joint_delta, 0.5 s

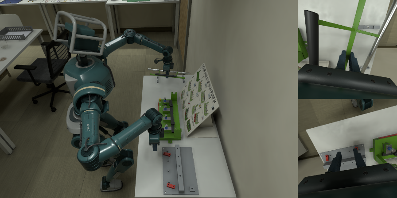R joints 90 93 -84 122 -87 95 -139, 325 -415 151, 1 0 -100, 21 98 0, 36. L joints 100 34 -111 77 100 -78 16, 554 214 97, 1 2 -100, 42 91 3, 12. Torso joints 332. Base. Camera 217 -1004 1007, 11 73 -67, 98 -19 -4

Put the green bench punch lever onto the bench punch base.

R500500500499500499499500 L570462554644530434455495 B500500500
